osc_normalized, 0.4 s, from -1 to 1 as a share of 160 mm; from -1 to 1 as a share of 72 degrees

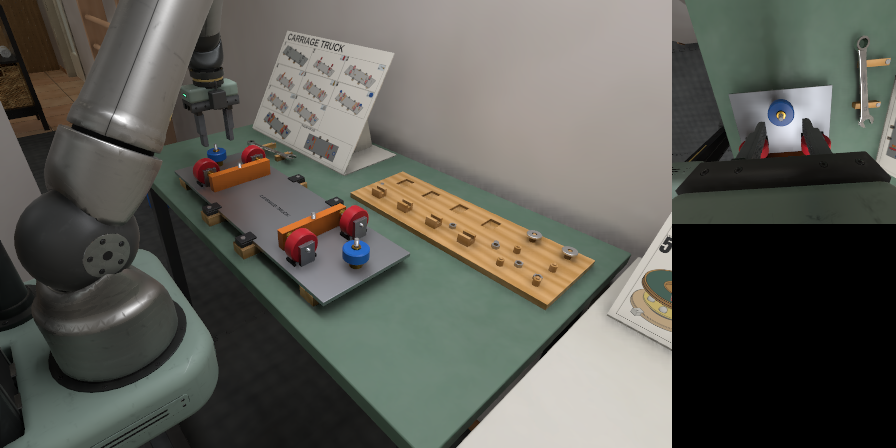R 376 403 71, 0 0 -100, 100 2 0, 51. Base. Camera 27 -465 423, 53 65 -55, 78 -62 1

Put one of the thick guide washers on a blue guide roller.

[0.234, -0.443, 0.034, 0.002, -0.002, -0.027, 0.30, 0.000, 0.000, 0.000]
